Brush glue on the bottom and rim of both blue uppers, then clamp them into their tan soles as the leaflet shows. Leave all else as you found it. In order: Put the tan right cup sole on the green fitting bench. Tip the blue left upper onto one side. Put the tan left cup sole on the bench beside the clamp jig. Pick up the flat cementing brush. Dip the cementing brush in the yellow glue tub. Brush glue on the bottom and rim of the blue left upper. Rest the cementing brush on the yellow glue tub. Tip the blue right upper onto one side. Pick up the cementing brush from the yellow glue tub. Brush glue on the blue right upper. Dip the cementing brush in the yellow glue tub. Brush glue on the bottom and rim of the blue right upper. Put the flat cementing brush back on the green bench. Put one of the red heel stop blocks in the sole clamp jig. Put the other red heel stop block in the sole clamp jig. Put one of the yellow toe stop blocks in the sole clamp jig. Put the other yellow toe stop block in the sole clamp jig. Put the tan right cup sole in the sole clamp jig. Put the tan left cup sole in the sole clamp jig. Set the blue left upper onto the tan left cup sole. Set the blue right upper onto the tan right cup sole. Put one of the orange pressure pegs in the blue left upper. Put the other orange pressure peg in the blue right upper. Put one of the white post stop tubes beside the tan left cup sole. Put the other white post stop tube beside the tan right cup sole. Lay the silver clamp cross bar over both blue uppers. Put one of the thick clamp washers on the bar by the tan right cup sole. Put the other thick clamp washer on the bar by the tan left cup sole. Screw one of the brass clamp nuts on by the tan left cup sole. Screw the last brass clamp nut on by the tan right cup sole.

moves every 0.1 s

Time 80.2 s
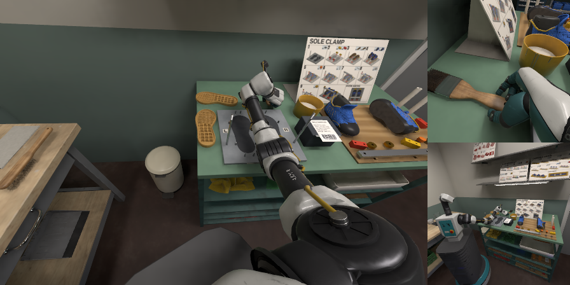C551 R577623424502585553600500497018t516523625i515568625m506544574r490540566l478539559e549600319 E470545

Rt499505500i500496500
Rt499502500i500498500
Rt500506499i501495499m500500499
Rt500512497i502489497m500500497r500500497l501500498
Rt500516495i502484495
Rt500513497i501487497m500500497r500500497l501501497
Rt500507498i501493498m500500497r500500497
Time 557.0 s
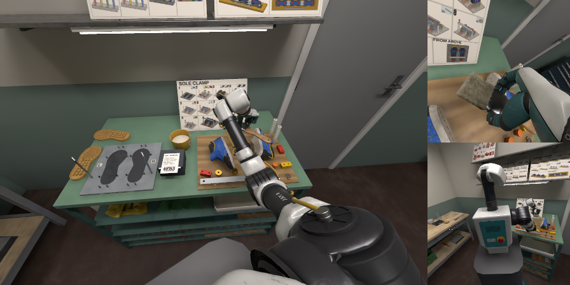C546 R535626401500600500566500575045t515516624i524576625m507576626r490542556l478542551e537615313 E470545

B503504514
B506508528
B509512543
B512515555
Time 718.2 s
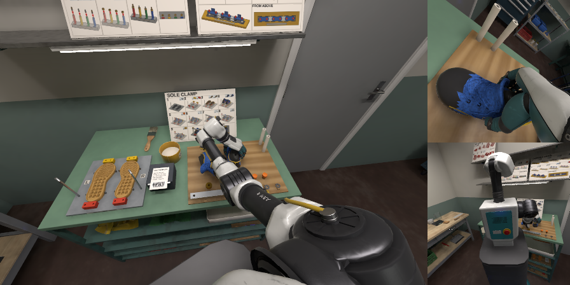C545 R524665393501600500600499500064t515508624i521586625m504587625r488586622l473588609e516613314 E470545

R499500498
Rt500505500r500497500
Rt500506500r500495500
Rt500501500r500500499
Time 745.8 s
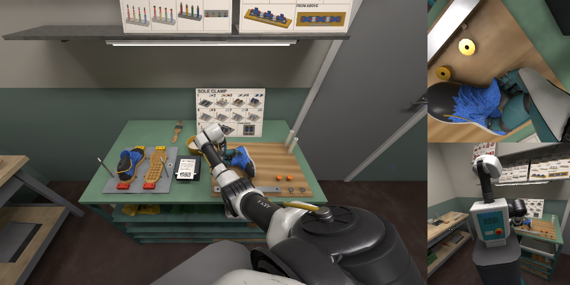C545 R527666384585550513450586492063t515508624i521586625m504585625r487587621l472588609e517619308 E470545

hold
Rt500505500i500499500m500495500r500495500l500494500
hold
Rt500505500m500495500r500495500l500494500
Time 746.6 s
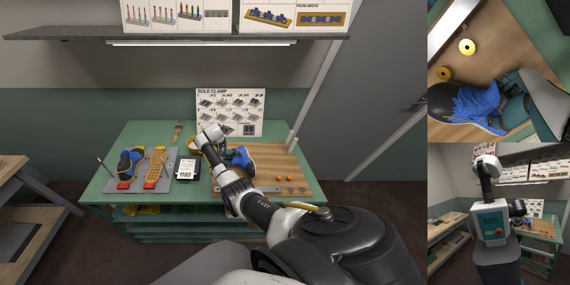C545 R527666384585550513450587492055t515513624i521584625m504582625r487583621l472580609e517619307 E470545

Rm500497500l500498500
R501497499500500503500t500507500i500496500
R504494499499500507500m500497500
R508490500498500513500
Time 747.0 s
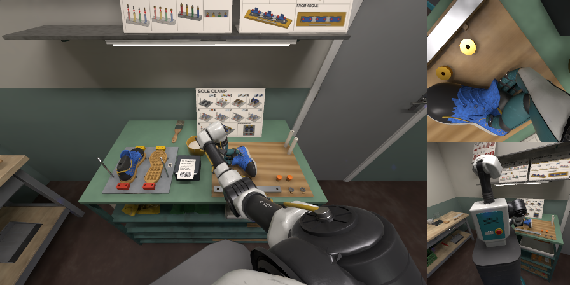C545 R528665384582556513445583491054t515513625i521583625m504582626r487583621l472579609e519619308 E470545

R512487501498500518500
R515486501497501522500
R517487501496500525500
R518487502496500526500
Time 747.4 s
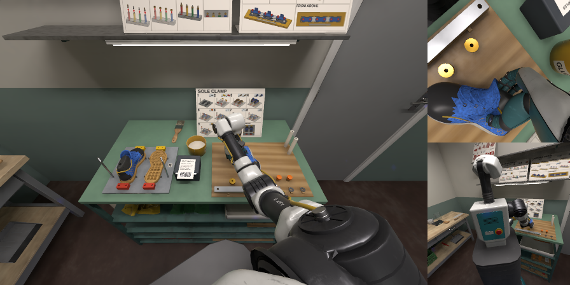C545 R533661385560579510422561488054t515513625i521583625m504582625r487583621l472579609e535619310 E470545

R519489502496500526500
R520491502495500526500
R521493502495500526500
R521495502496501526500
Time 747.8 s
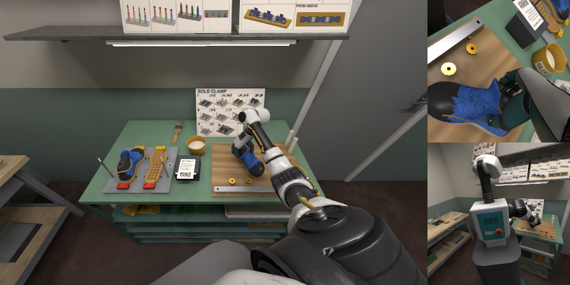C545 R539657386528596505405528484054t515513625i521583625m504582625r487583621l472579609e556612313 E470545

R520496501496501524500
R517498501496501521500
R513499500497501516500
R507500500499501510500
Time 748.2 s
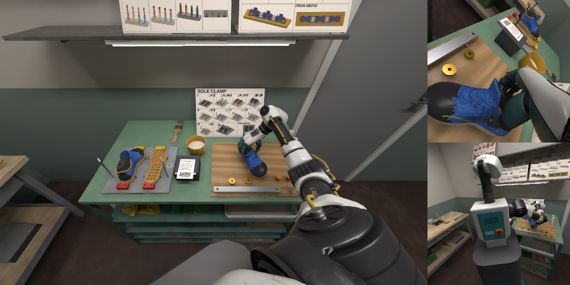C545 R544656387502600501401502485054t515513625i521582625m504582625r487583621l472579609e568604314 E470545

hold
hold
R499501498
hold
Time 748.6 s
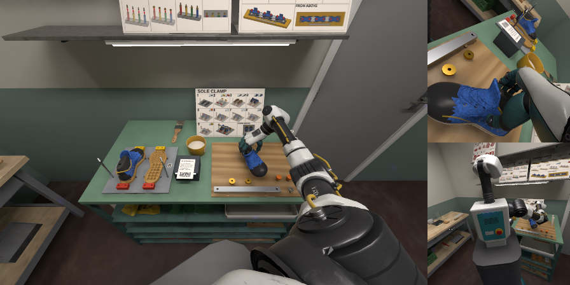C545 R545656387500600501401500485054t515513625i521582625m504582625r487583621l472579609e569603314 E470545

R499498499500500500500
hold
R499499499
hold
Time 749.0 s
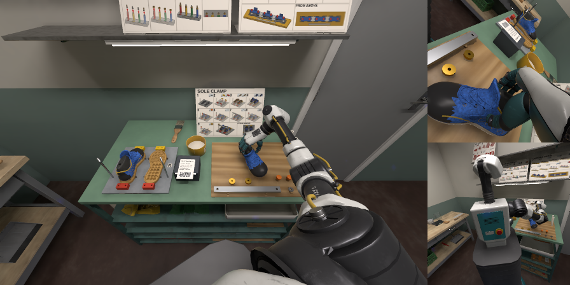C545 R545656387500600501401500485054t515513625i521582625m504582625r487583621l472579609e569603314 E470545

R499498498
hold
hold
hold
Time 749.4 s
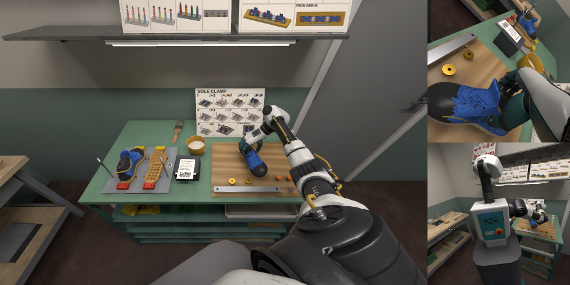C545 R545656387500600501401500485054t515513625i521582625m504582625r487583621l472579609e569603314 E470545

Rt500508499m500497500l500499500
R499499499t500504500i500499500m500498500
R499500498t500499500i500501500m500501500r500501500l500501500
R499501498499500500500t500497500i500503500m500503500r500503500l500503500
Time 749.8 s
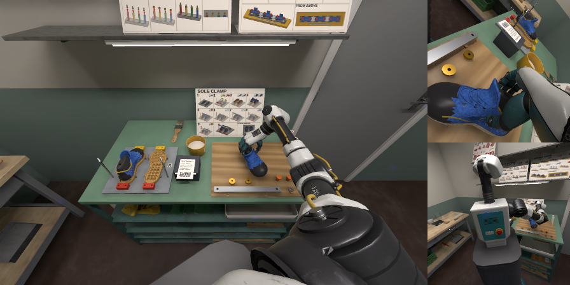C545 R545656387500600501401500485055t515512625i521582625m504582626r487583621l472579609e569603314 E470545

Rt500496500i500505500m500505500r500505500l500505500
Rl500503500
Rr500502500l500502500
R504501498l500501500
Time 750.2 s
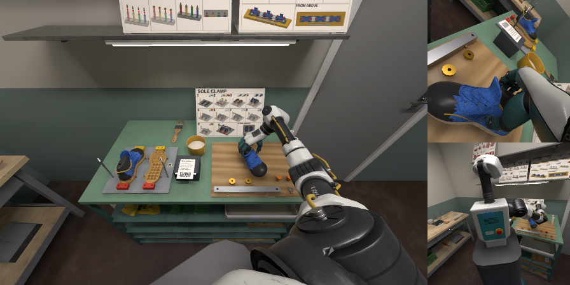C545 R545657386500600500401500485063t515509625i521587625m504587626r487588621l472583609e568603315 E470545

R510505498r500498500
R514509499m500499500r500498500
R515514498499500499500r500497500
R516520498i501498500r500496500
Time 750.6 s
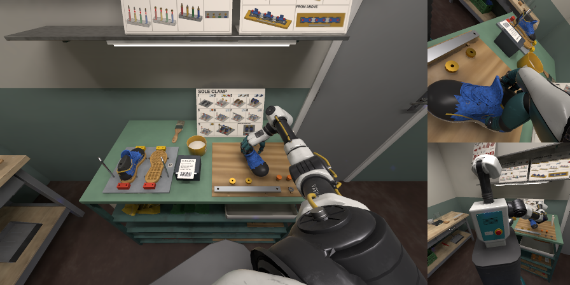C545 R550660387499600501401499484065t514508625i520588625m504587626r487588621l473586608e569602317 E470545

R517524498i501497500m500496500r500495500l499495501
R507511500i500498500m500499500r500499500
Rt501500500l500504501
Rt501505500i500497501m500498500r500499500l500502501
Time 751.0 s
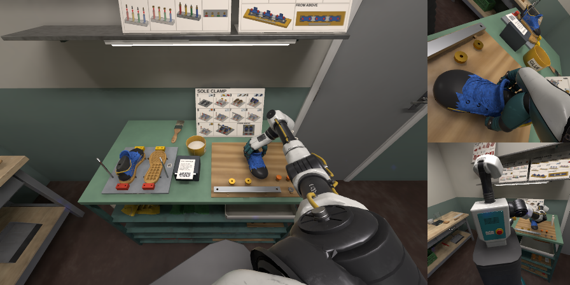C545 R552665386499600499401499484063t515508625i521586625m504586626r487586621l472587609e566602316 E470545

Rt501507500i500496501l501499500
Ri500496500r500499500l500501500
Rt500508499i500496499m500497499r500498500l500501500
Rt500509499i500496499
